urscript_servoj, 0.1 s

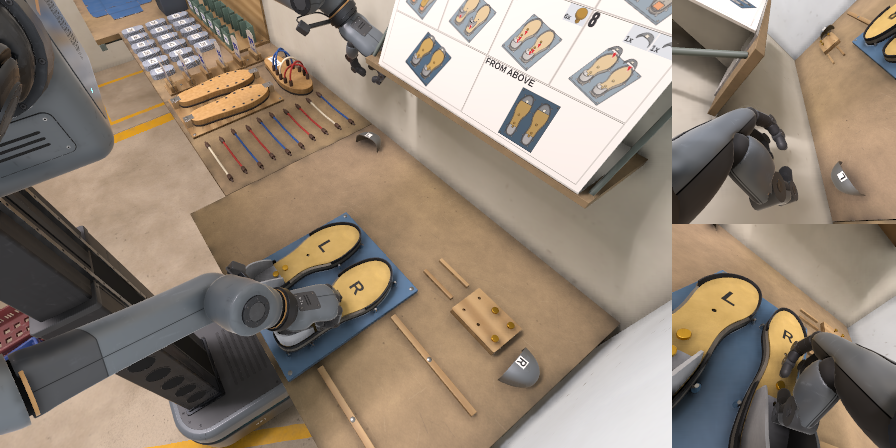R joints -49 31 -17 120 -13 -32 41, 274 -311 884, 0 0 -100, 99 -11 0, 7, tips 17 29 107, 25 61 109, 6 45 67, -13 41 60. L joints 65 50 -79 90 78 -32 -18, 653 79 1057, 21 5 -98, -37 93 -3, 12, tips 17 -26 107, 26 -66 109, 6 -44 75, -13 -40 66. Torso joints 860. Base. Camera 199 -577 1529, 27 54 -79, 86 -51 -6
servoj([-0.8586, 0.5419, -0.2984, 2.0930, -0.2224, -0.5515, 0.7104]) # right
rq_move(237) # right
set_thumb([0.017, 0.029, 0.107]) # right
set_index([0.025, 0.061, 0.109]) # right
set_middle([0.006, 0.045, 0.067]) # right
set_ring([-0.013, 0.041, 0.060]) # right
servoj([1.1268, 0.8804, -1.3805, 1.5749, 1.3597, -0.5613, -0.3058]) # left
rq_move(223) # left
set_thumb([0.017, -0.026, 0.107]) # left
set_index([0.026, -0.066, 0.109]) # left
set_middle([0.006, -0.044, 0.075]) # left
set_ring([-0.013, -0.040, 0.066]) # left
set_torso([0.860])
set_base([0.000, 0.000, 0.0000])

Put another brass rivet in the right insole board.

servoj([-0.8672, 0.5507, -0.2953, 2.1146, -0.2169, -0.5623, 0.7103]) # right
rq_move(227) # right
set_thumb([0.017, 0.025, 0.108]) # right
set_index([0.025, 0.062, 0.109]) # right
servoj([1.1269, 0.8808, -1.3806, 1.5758, 1.3588, -0.5613, -0.3049]) # left
rq_move(222) # left
set_thumb([0.017, -0.027, 0.107]) # left
set_index([0.026, -0.067, 0.109]) # left
set_base([0.000, 0.000, -0.0001])
